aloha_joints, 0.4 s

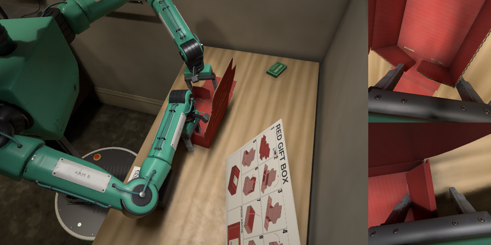R joints 62 14 -81 93 48 -104 94, 571 -22 23, 20 -24 -95, -36 -92 16, 79. L joints 97 44 -117 104 79 -59 -37, 609 224 68, 21 -4 -98, -96 19 -21, 101. Torso joints 610. Base. Camera 618 -582 905, -9 59 -80, 100 3 -8
[1.692, 0.760, -2.048, 1.810, 1.378, -1.033, -0.647, 0.92, 1.089, 0.241, -1.408, 1.617, 0.844, -1.811, 1.632, 0.72, 0.610, 0.000, 0.000, 0.000]

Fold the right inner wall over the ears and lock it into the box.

[1.692, 0.756, -2.046, 1.803, 1.387, -1.035, -0.653, 0.92, 1.092, 0.231, -1.468, 1.634, 0.756, -1.817, 1.662, 0.73, 0.610, 0.000, 0.000, 0.000]
